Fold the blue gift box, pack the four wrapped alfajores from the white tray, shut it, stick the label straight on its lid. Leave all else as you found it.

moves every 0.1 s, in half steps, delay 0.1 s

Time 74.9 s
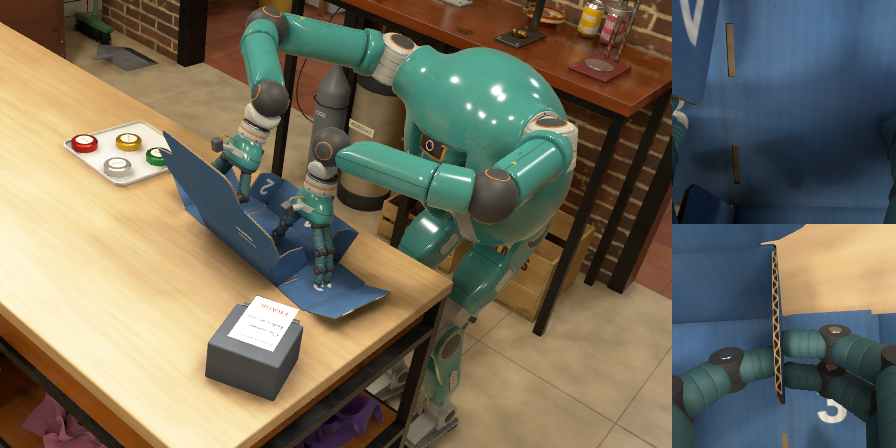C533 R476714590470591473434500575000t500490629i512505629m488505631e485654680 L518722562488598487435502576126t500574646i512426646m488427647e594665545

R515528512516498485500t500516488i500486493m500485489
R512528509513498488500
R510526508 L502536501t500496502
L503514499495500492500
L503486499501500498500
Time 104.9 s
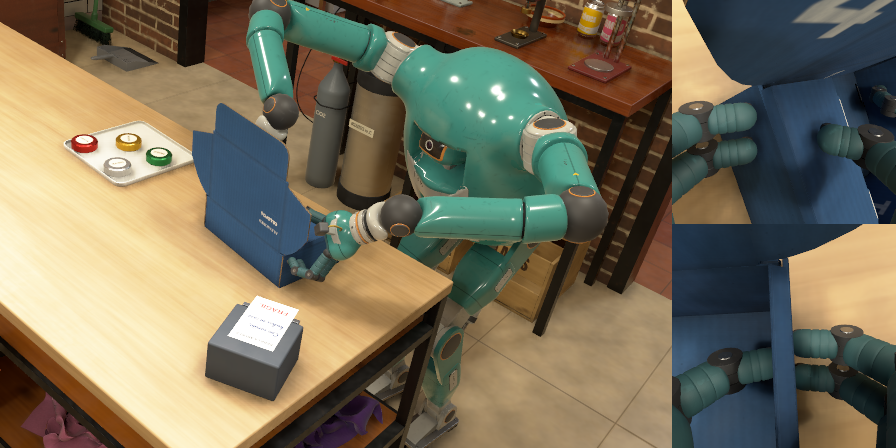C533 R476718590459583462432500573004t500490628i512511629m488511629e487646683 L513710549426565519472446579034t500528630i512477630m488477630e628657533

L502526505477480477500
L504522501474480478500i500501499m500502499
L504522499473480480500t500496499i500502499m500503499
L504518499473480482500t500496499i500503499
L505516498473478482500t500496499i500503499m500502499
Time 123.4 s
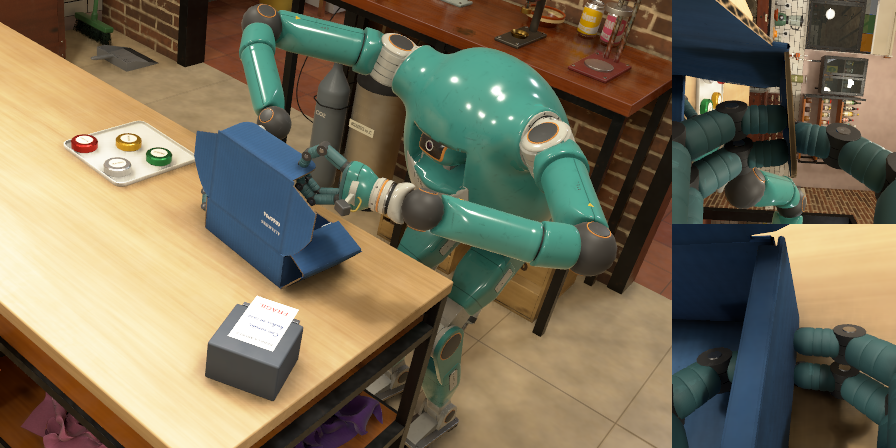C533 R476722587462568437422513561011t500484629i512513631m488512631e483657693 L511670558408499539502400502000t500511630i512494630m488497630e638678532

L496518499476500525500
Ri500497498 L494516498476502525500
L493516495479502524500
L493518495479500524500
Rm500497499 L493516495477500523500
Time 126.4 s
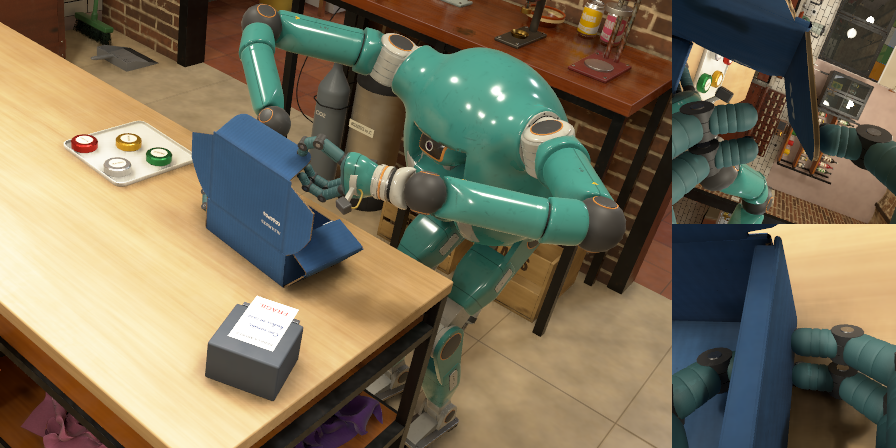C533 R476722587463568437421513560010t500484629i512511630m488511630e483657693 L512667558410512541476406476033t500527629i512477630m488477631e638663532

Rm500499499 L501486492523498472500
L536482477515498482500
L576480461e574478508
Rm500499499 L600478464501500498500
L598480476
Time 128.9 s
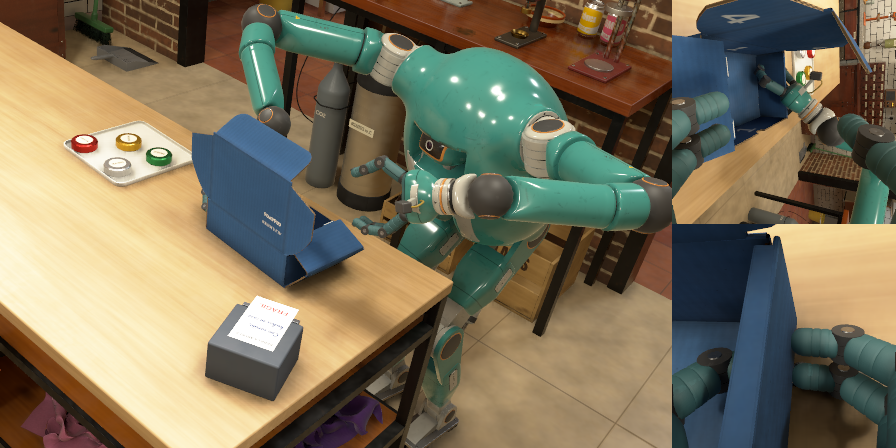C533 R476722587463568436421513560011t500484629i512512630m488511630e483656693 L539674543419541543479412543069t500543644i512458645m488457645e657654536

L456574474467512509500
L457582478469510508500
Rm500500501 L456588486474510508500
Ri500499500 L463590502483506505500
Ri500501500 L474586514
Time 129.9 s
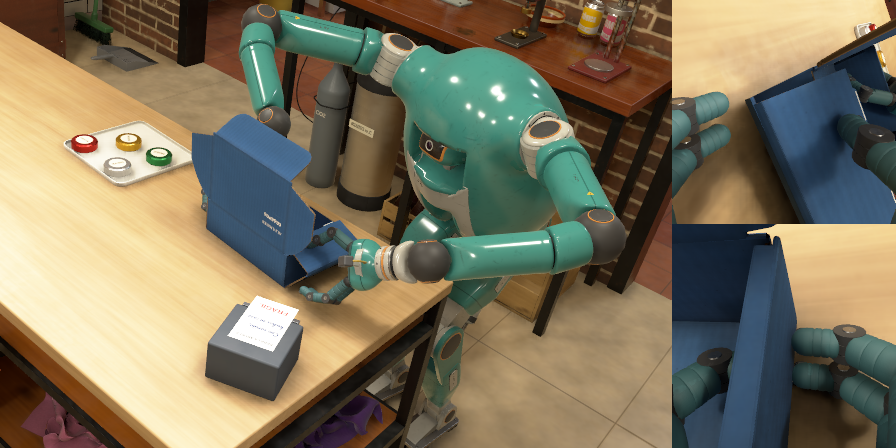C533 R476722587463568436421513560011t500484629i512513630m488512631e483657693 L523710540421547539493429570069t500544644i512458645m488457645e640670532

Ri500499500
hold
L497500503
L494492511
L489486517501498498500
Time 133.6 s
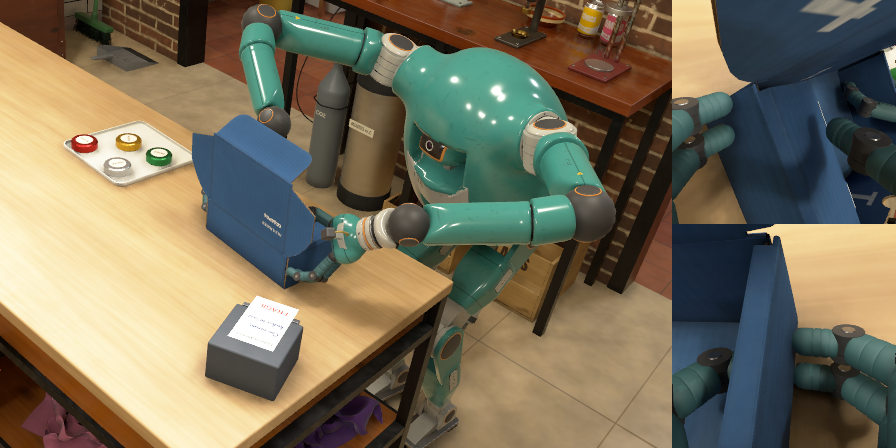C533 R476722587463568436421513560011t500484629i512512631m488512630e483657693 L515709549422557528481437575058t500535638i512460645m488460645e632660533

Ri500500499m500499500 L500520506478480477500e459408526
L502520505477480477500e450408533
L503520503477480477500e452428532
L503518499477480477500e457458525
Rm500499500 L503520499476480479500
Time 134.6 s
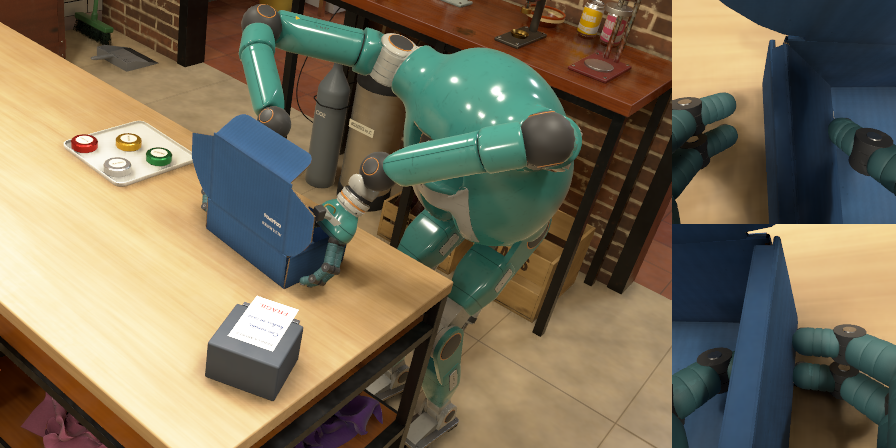C533 R476722587463568436421513560011t500484629i512513631m488512630e483657693 L517718549451582470435489575056t500536638i512462644m488462645e607634547

L503506497486486486500t500496499i500502500
L505504498491490490500m500503499
Rm500499500 Lt500496500i500503500
Lt500496499m500502500
L501500498498500499500t500496499i500503500m500502500
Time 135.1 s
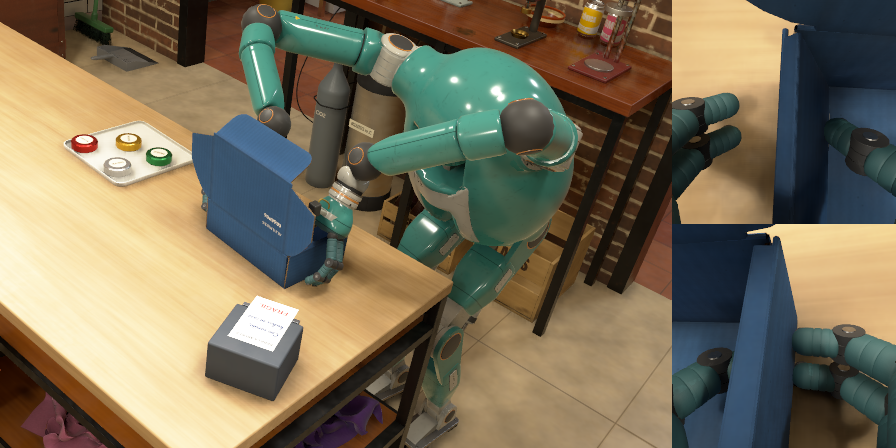C533 R476722587463568436421513560011t500484629i512512631m488512630e483657693 L519718549460583461429499571050t500532637i512465644m488465644e601632550

Lt500496499m500503500
Lt500495499i500503500
L498502499m500503500
Lt500495498i500503499
Ri500499499 Lm500503499
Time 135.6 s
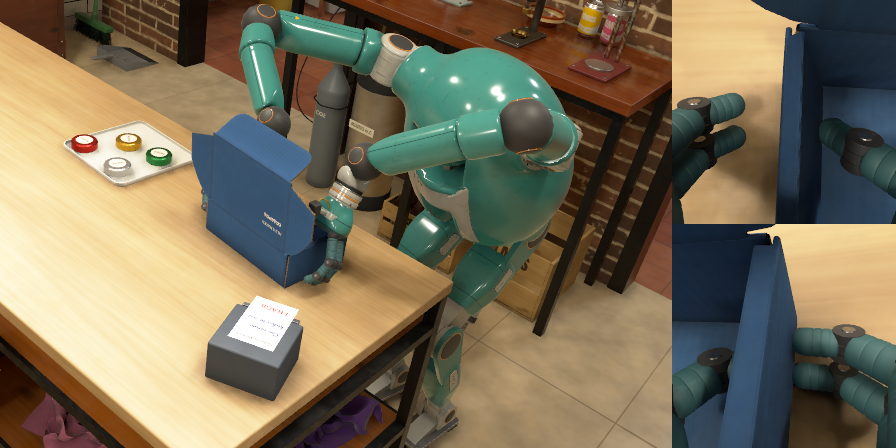C533 R476722587463568436421513560011t500484629i512512631m488512630e483657693 L519718549461583460429500571043t500529637i512468644m488468644e601632550

Lt500495498i500503499
Lm500503500
Lt500495499i500502500m500502500
Li500502500m500502500
Lt500496499i500502500m500502500
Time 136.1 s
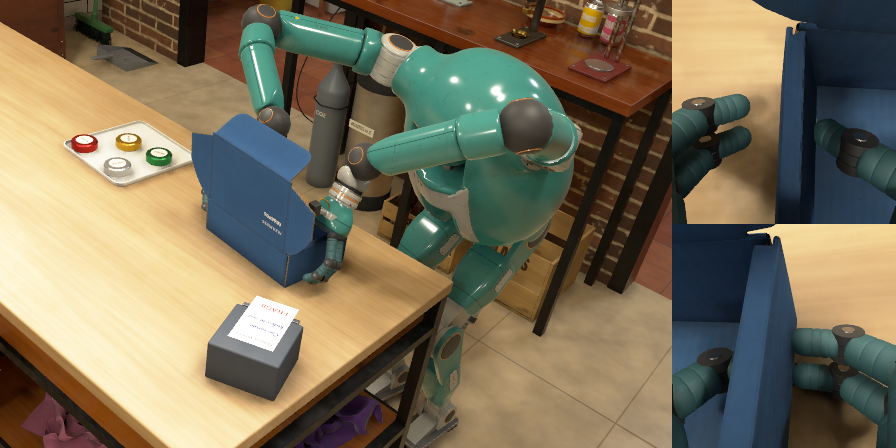C533 R476722587463568436421513560011t500484629i512512630m488512630e483657693 L519718549461583460429500571037t500526636i512471643m488471643e601632550

Lt500496498i500503499m500503499
Lt500496498
Ri500500501 Lt500495498i500503499m500502499
Lm500502500
Lt500495499i500502500m500502500
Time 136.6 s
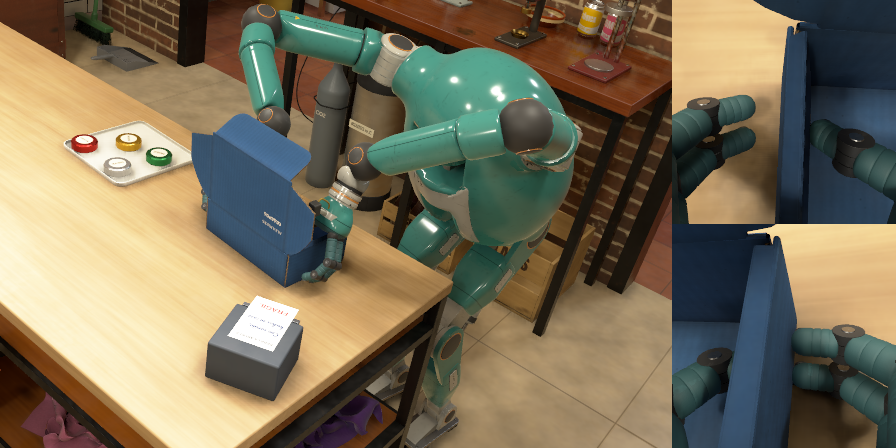C533 R476722587463568436421514560011t500484629i512512631m488512630e483657694 L519718549461583460429500571030t500522634i512475642m488475642e601632550

Lt500496498i500502500m500502500
Ri500500499 Lt500496498i500502500m500502499
Lt500496498i500502499m500503499
Lt500496498i500502499
Lt500496498i500502499
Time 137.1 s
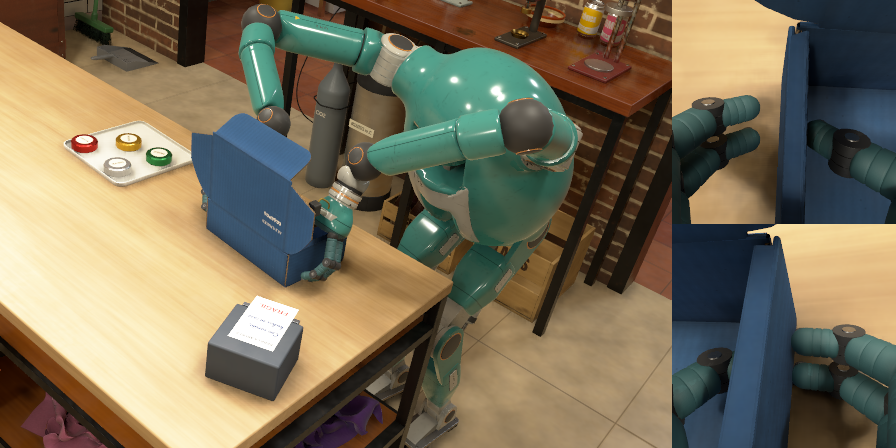C533 R476722587463568436421514560011t500484629i512512630m488511630e483657694 L519718549461583460429500571025t500520633i512478642m488478642e601632550

Lt500495498i500502500m500502500
Rm500500499 Li500502500m500502500
Li500502500m500502500
hold
hold
Rm500500501
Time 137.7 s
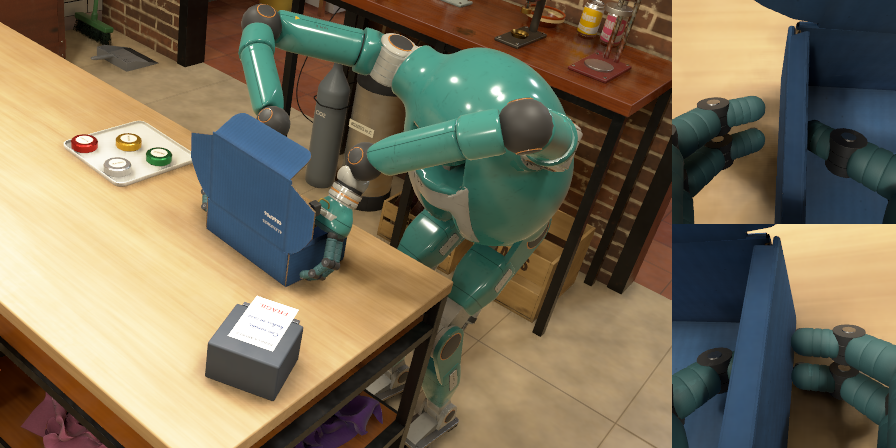C533 R476722587464568436421514560011t500484629i512512630m488512630e483657694 L519718549461583460429500571019t500517633i512481641m488481642e601632550

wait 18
Rm500500499
hold
hold
Rm500500501
Rm500500501
hold
hold
hold
hold
hold
hold
hold
hold
hold
hold
hold
hold
hold
hold
L501500496t500499500i500499500m500499500
L505500493t500508505i500491502m500491502e504496499
L507500492t500518509i500481504m500481504e506492500
L507500492t500523509i500479503m500479503e510496497
Rm500500499 L505500493t500521507i500485502e512504491
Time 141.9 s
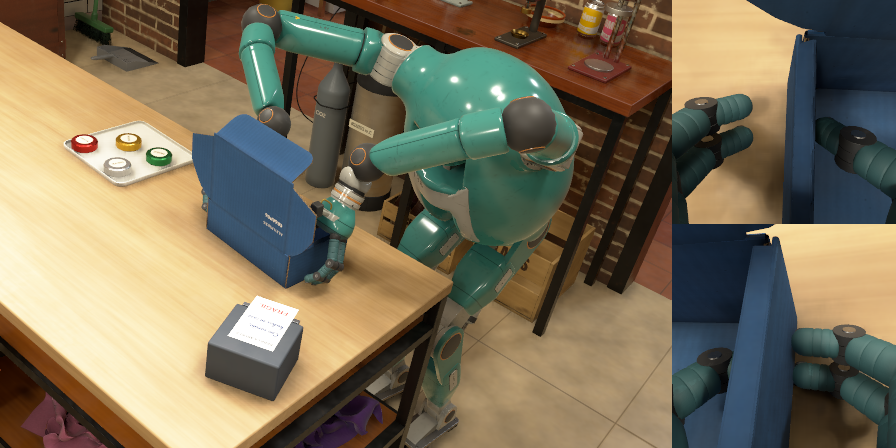C533 R476722587463568436421513560011t500484629i512512630m488512631e483657693 L520718547460583460429500570052t500534641i512465645m488465645e603631550

L504500495t500516503m500492500e510510489
Lt500511502
hold
Lt500502500i500499500
Rm500500501 Lt500498500
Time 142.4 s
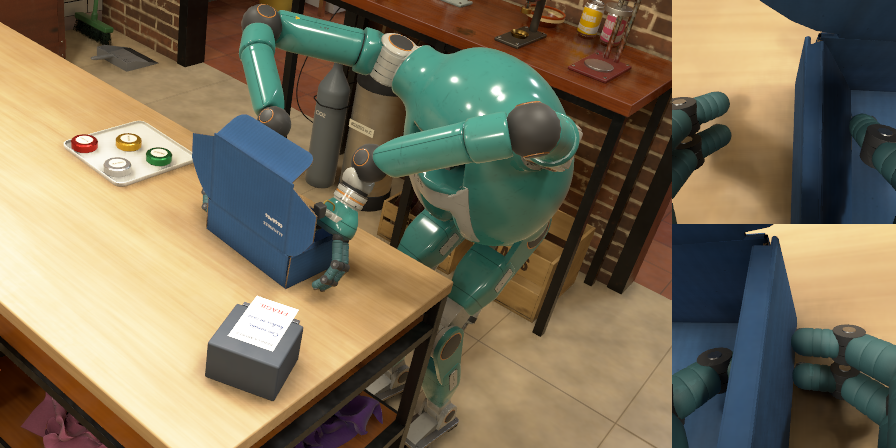C533 R476722587463568436421513560011t500484629i512512630m488512630e483657693 L521718547460583460429500571077t500552645i512458645m488457645e604633549

Lt500499500i500503494m500504494
Lt500498500i500504493m500505493
Li500504493m500504493
L498500499i500504493m500504493
Rm500499500 Li500505493m500504493
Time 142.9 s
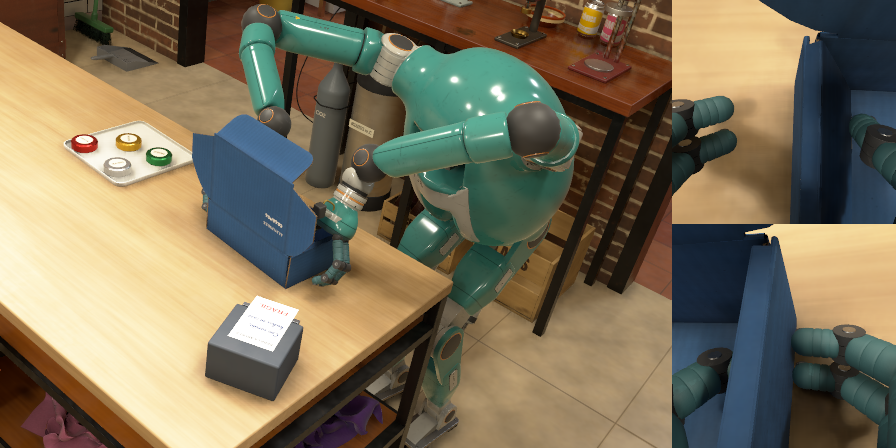C533 R476722587463568436421513560011t500484629i512512630m488512630e483657693 L521718547460583460429500571071t500551645i512463638m488463638e604633549

Lt500498501i500505494m500505494
Li500505497m500505497
Lt500499500i500504498m500505498
Lt500502500i500504499
Lt500505500i500506500m500505500
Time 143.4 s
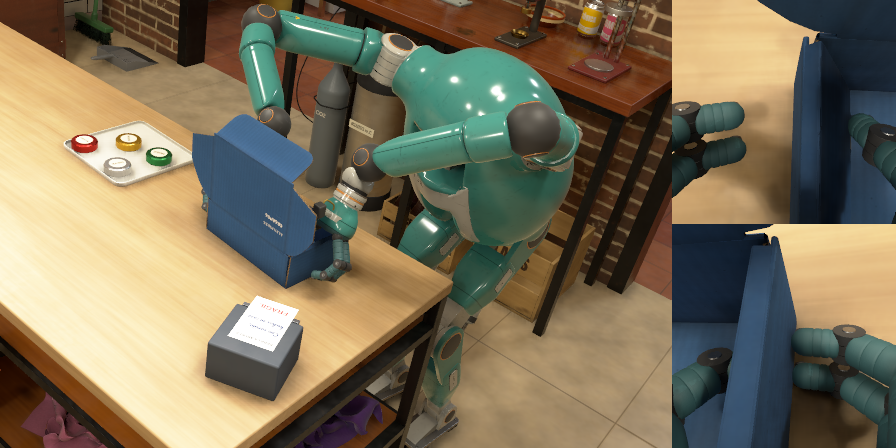C533 R476722587463568436421513560011t500484629i512512630m488512630e483657693 L521718547460583460429500571063t500551645i512471631m488471630e604633549

Lt500506500i500505500m500505500
Lt500507500i500505500m500505500
Lt500506500i500505500m500505500
Lt500506500i500505500m500505500
Lt500505500i500505500m500505500
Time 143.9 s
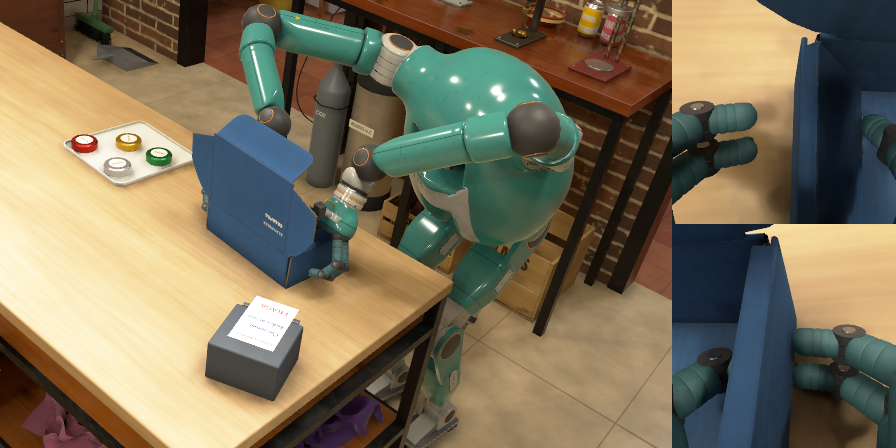C533 R476722587463568436421513560011t500484629i512512630m488512631e483657693 L521718547460583460429500571066t500561645i512478631m488478630e604632549

Lt500505500i500505500m500505500
Lt500504500i500505500m500505500
Lt500503500i500505500m500505500
Rm500500499 Lt500502500i500505500m500505500
Lt500502500i500505500m500505500
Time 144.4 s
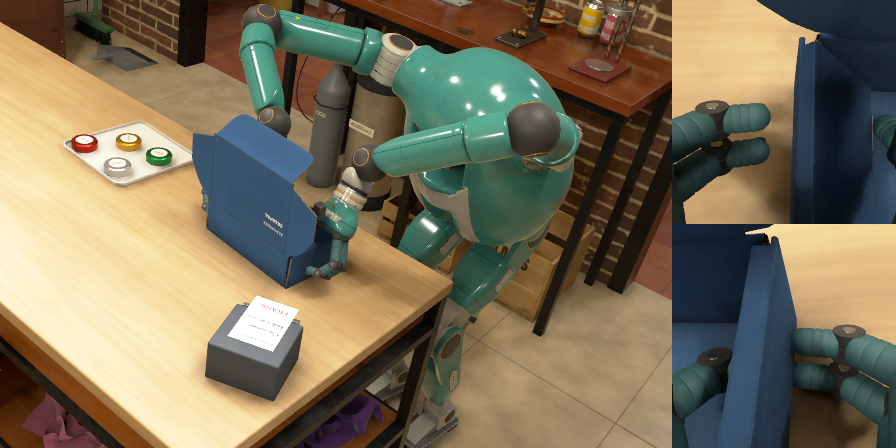C533 R476722587463568436421513560011t500484629i512512630m488512630e483657693 L521718547460583460429500571066t500568645i512486631m488486630e604632549

Li500505500m500505500
Lt500502501i500505500m500505500
Li500505500m500505500
Rm500499500 Li500505500m500505500
Lt500500501i500500499m500500499
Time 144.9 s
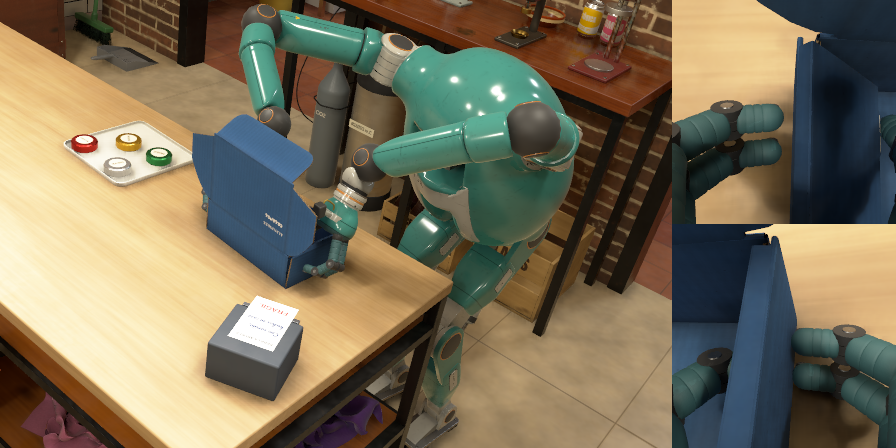C533 R476722587463568436421513560011t500484629i512512630m488512630e483657693 L521718547460583460429500571062t500572646i512493631m488493631e604633549

Lt500492503i500502498m500502498
Lt500479504i500506495m500506495
Lt500467504i500511493m500511493
Lt500468503i500511494m500510494
Lt500475500i500508496m500507497
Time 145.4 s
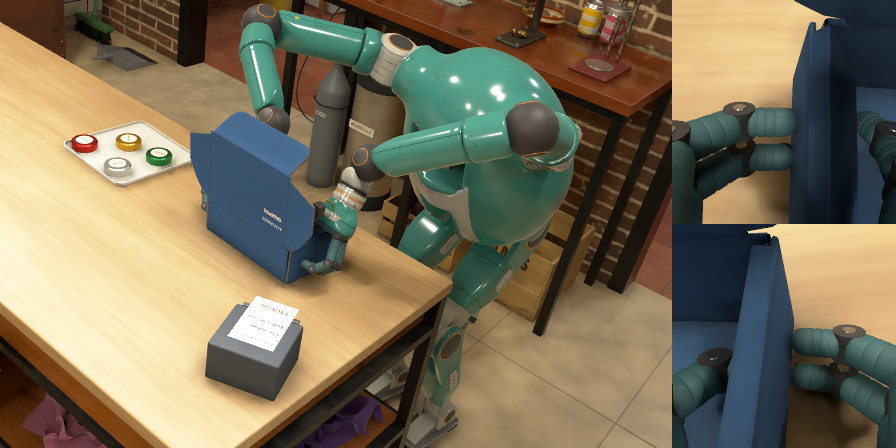C533 R476722587463568436421514560011t500484629i512512630m488511630e483657694 L521718547461583460429500571032t500550650i512500625m488500625e604633549

Lt500489498i500507497m500507497
Rt500501500i500502501m500503501 Lm500506498
Lt500497499i500505498
Ri500501500 Li500505498m500505498
L494502506t500497499m500505498
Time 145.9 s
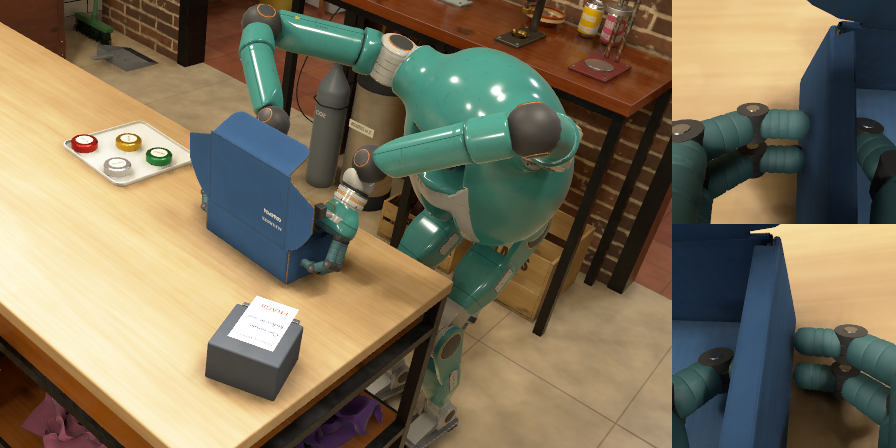C533 R476722587464567435421514559011t500485629i512514631m488513630e483657694 L521718546461583460429500570012t500535649i512506625m488505625e604633549

L491502507
L490502509i500505497m500506497
L490500509i500506496
Rm500502500 L490500511t500498499m500507495
L489500513
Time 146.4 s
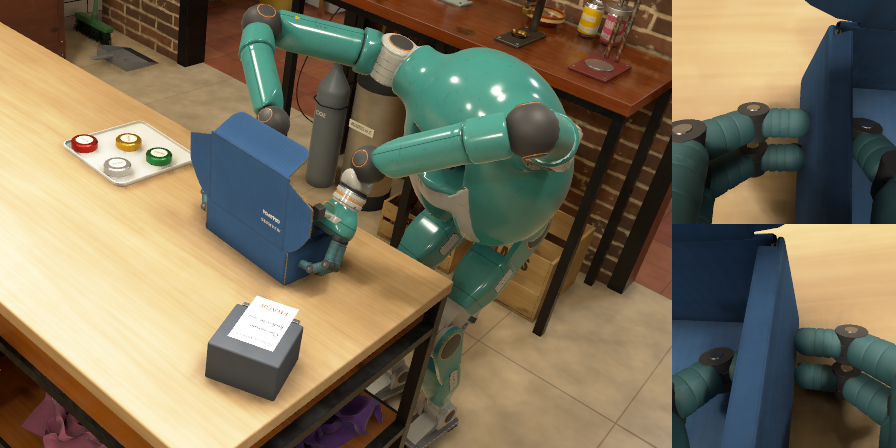C533 R476722587464567435421514559012t500485629i512514630m488513630e483657694 L521718546461583460429500570011t500533648i512506626m488505626e603633549

Rm500502501
L489500513502502501500
L488500515i500507495
L488500517
Li500507494m500508494
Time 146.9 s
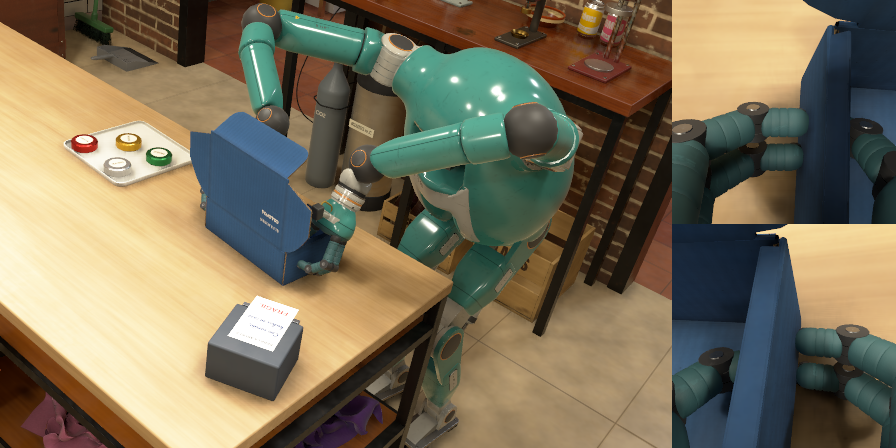C533 R475722587464567435420514559012t500485629i512514630m488514630e482657695 L520719547461583460429500570011t500533648i512505627m488505627e603633549

Rm500501501 L488498515m500508493
hold
Li500508493
hold
hold
Ri500499500 Lm500509492
Rm500500501
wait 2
L491498512t500499500i500504496m500505496
L492496510t500499500i500501500m500501500
L493496508t500501501i500499500m500499500
L496496505500502500500t500502501i500499500m500499500
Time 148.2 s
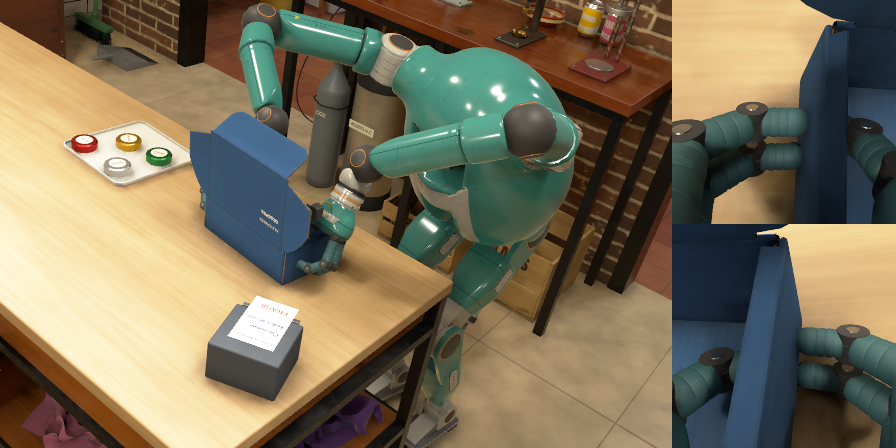C533 R475722587464567435420514559012t500485629i512514631m488514631e482657695 L520719548461583461429500570012t500533648i512504628m488504627e603633549

hold
Lt500502500i500500498m500500498
Ri500499500 Lt500504500i500499498m500499498
hold
hold
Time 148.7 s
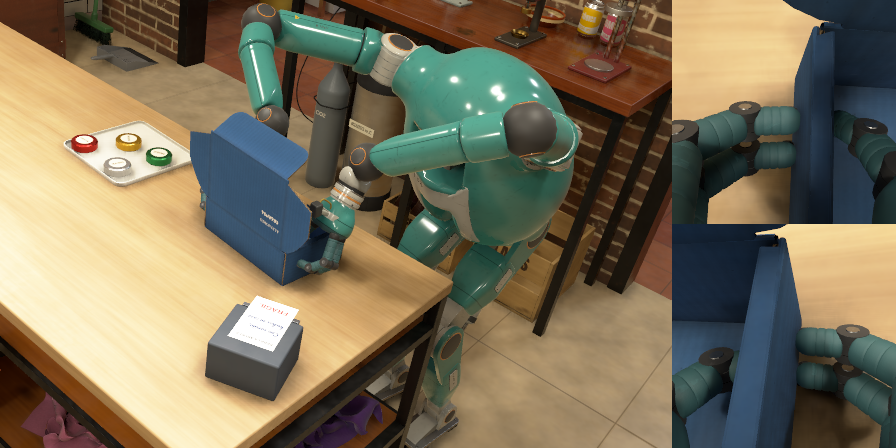C533 R475722587464567435421514559012t500485629i512514631m488514631e482657695 L519718548460583461430500571022t500539649i512500628m488500628e603633549

L498500499
Li500502499
Ri500498500 Lt500523499i500498502m500498502
Lt500521499i500500501m500500501
Lt500509500i500502499m500501500
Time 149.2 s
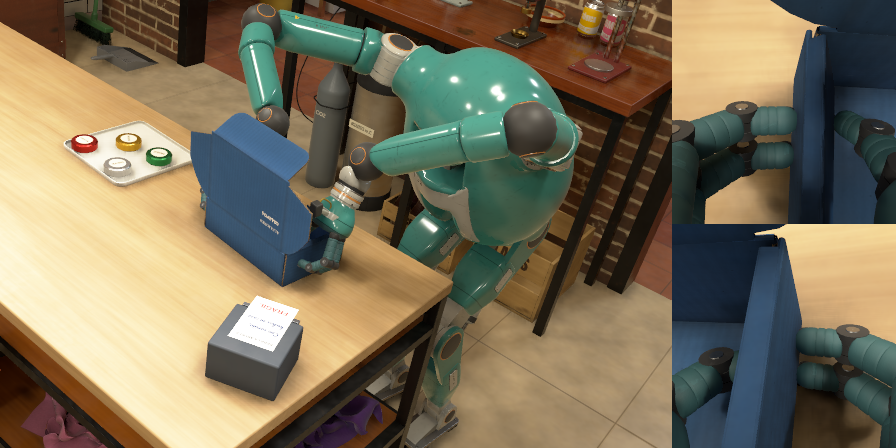C533 R475722587463567435421514559012t500485629i512514631m488514631e483657694 L519718548460583461430500571037t500552649i512499629m488498629e603633549

Lt500497500i500504497m500504498
hold
Li500504498
Li500503499
L498500499
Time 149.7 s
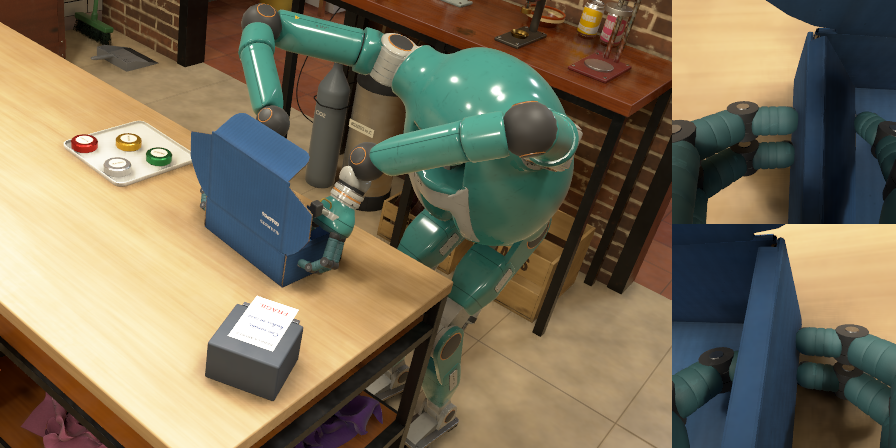C533 R475722587463567436421514559012t500485629i512514631m488514631e483657694 L519718548460583461430500571039t500556649i512500628m488500628e603633549

Li500502499
hold
hold
Ri500499499 Lt500499500
L499502497
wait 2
L501504498
Li500501499
hold
Rm500499501 Li500501500m500501500
hold
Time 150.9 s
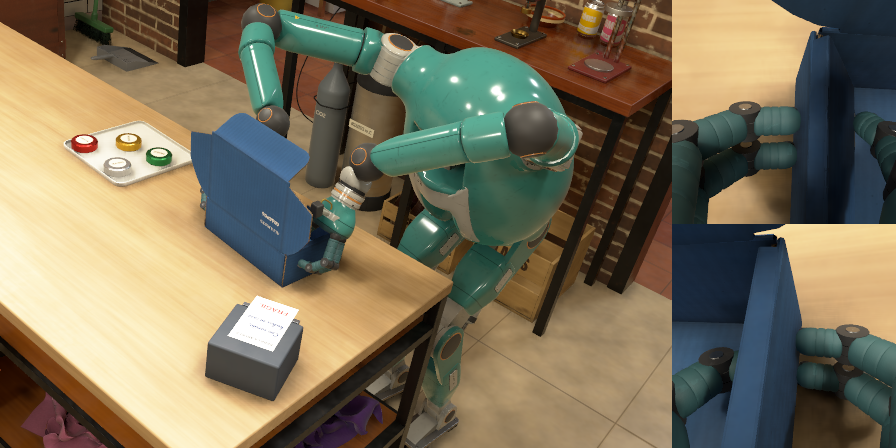C533 R475722587463567436421514559012t500485629i512514630m488514631e483657694 L520718548460583461430500571037t500555649i512501629m488501628e603633549

Lt500499500
L499500497502502501500
L504484495510508508500
L509466493520516516500t500501500i500499500m500499500
L512458491523520519500t500503501i500498500m500497500
Ri500498500 L512462490523520519500t500504501i500496500m500496500
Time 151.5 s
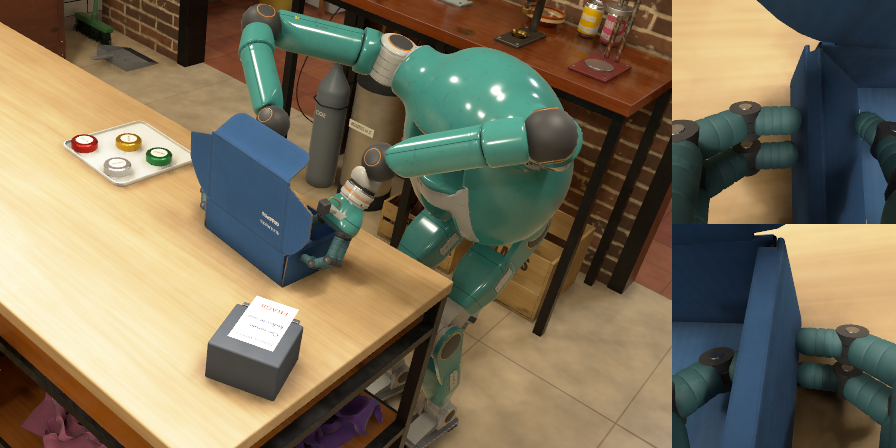C533 R475722587463567436421513559012t500485629i512514630m488514631e483657694 L521712547449582475438485577039t500557649i512501629m488500628e615633544

L513468488523520519500t500503501i500495500m500495500e578508477
L516470486524520521500t500509499i500485501m500485501
Rm500499500 L514476486524520521500t500512497i500482501m500479501
Rm500499500 L514484486522520521500t500511497i500477504m500474505
Rm500500499 L512490485522520521500i500470515m500470516
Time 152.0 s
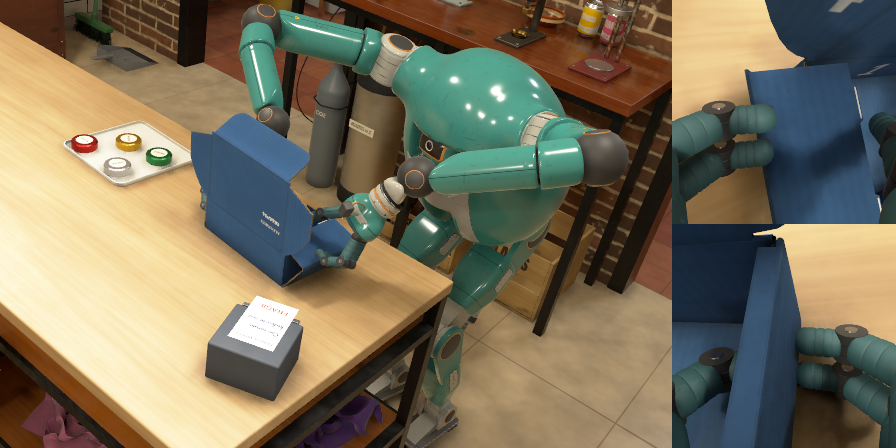C533 R475722587463567436421513559012t500485629i512514631m488514631e483657694 L525704545432573503458458580073t500570647i512481630m488479630e635639538

Ri500499499m500500499 L510496484522520521500t500501499i500477515
Rm500500501 L510500484522520521500t500497499i500488508m500488509
Rm500500501 L510502484522520523500t500495499i500495503
L510504484522522523500t500494499
L510504484522520521500t500494499i500498501
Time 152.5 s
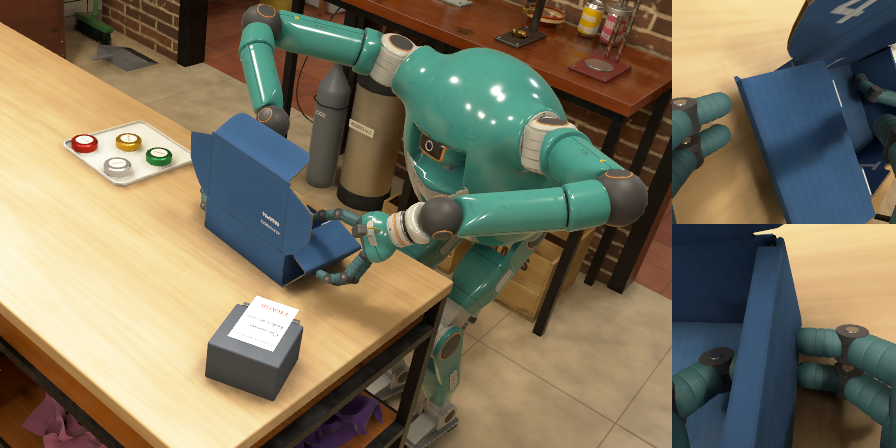C533 R475722587463567435421514559012t500485629i512514630m488514630e483657694 L528703542422555529483437575092t500567646i512458645m488457645e645655533

L505502491514512514500t500494499
L501502498t500494500
Ri500499500 Lt500494500
Lt500493500
Lt500493500
